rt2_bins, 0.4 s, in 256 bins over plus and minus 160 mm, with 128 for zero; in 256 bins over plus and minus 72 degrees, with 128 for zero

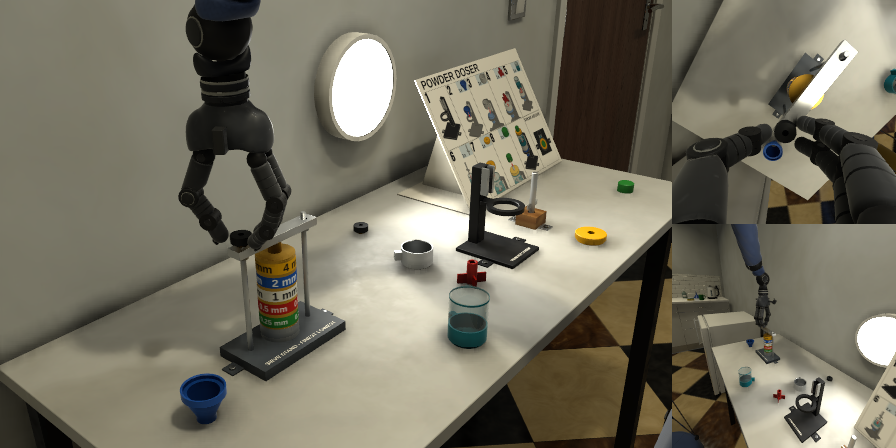R 745 89 207, 0 -1 -100, -76 -65 1, 30, tips 0 -27 176, 15 26 178, -15 26 178. Base. Camera -2 564 604, 69 -60 -41, -66 -75 -2

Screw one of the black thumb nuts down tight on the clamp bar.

0 127 128 128 128 128 209 204 128 128 128 128 128 128 128 128 128 128 128 128
